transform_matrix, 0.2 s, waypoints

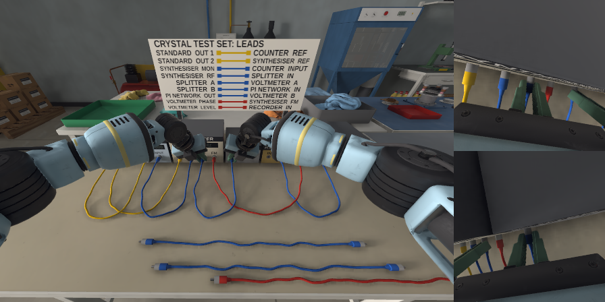R 710 -23 48, 41 29 -86, 0 -95 -32, 13. L 711 98 48, 40 -30 -87, -1 -95 32, 13. Base. Head 0 37. Camera 221 0 445, 80 0 -59, 0 -100 0
right matrix: 0.913 -0.002 0.408 0.710 -0.133 -0.947 0.293 -0.023 0.386 -0.322 -0.865 0.048; gripper: 0.013
left matrix: 0.916 -0.011 0.402 0.711 0.120 -0.947 -0.299 0.098 0.384 0.322 -0.865 0.048; gripper: 0.013
base: 0.000 0.000 0.000
head: -0.002 0.640

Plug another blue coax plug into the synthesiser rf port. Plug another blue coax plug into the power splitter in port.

right matrix: 0.907 0.003 0.422 0.711 -0.136 -0.944 0.300 -0.023 0.399 -0.330 -0.856 0.048; gripper: 0.024
left matrix: 0.909 -0.016 0.416 0.711 0.123 -0.944 -0.306 0.098 0.397 0.329 -0.857 0.048; gripper: 0.024
base: 0.001 0.000 0.000
head: 0.000 0.642
